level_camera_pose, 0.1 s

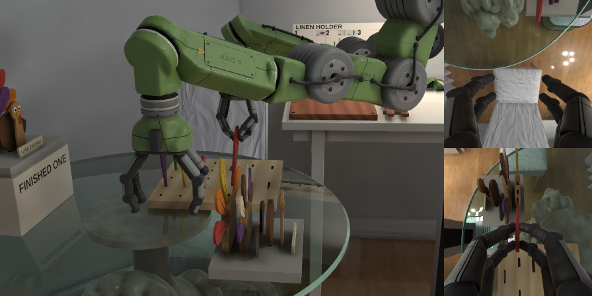R 21 429 1353, -6 89 -45, -99 1 15, 0, tips 18 -8 146, 18 8 146, -18 7 146, -18 -9 146. L -104 392 888, 0 100 1, 99 0 -15, 79, tips 18 48 147, 18 -47 147, -18 -47 147, -18 47 147. Base. Camera 651, -1 32 95, 100 3 0
R505607588494589455401501515000t500500500i500500500m500500500r500500500 L474598472500600501599500485079t500500500i500500500m500500500r500500500 B500500500

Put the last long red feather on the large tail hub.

R505609586494589454401501515000t500513494i500482491m500480490r500520490 L474598472500600500599500485080t500499500i500499500
